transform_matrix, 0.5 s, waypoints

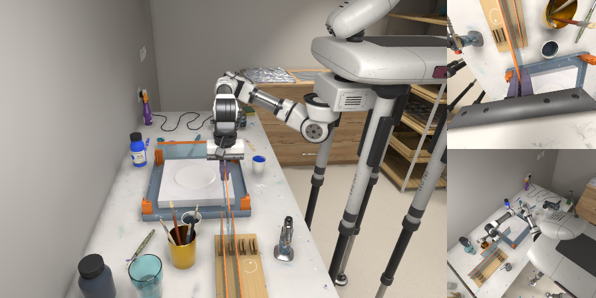R 602 192 264, 0 0 -100, 100 -2 0, 3. Base. Camera 675 951 797, -8 -87 -50, -100 8 1
matrix: 0.024 1.000 -0.003 0.602 1.000 -0.024 0.001 0.192 0.001 -0.003 -1.000 0.264; gripper: 0.003
base: 0.000 0.000 0.000

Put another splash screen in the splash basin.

matrix: 0.015 1.000 0.000 0.651 1.000 -0.015 0.001 0.001 0.001 0.000 -1.000 0.260; gripper: 0.000
